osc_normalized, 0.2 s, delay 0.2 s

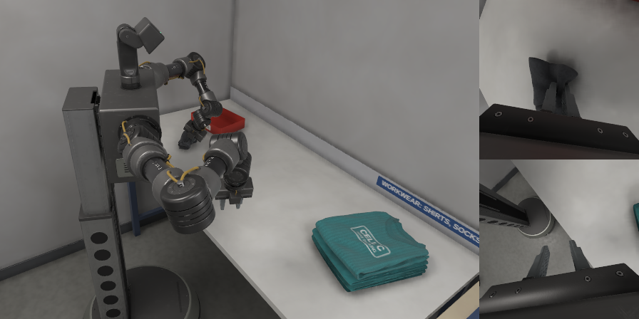R 329 -341 271, 1 34 -94, 100 -5 0, 39. L 304 506 28, -22 48 -85, 72 -51 -47, 12. Base. Camera 99 -1268 1046, 22 82 -53, 97 -23 6

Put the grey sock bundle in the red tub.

[0.000, 0.000, 0.000, 0.000, 0.000, 0.000, 0.29, -0.009, 0.003, 0.039, -0.063, -0.080, -0.030, 0.88, 0.000, 0.000, 0.000]
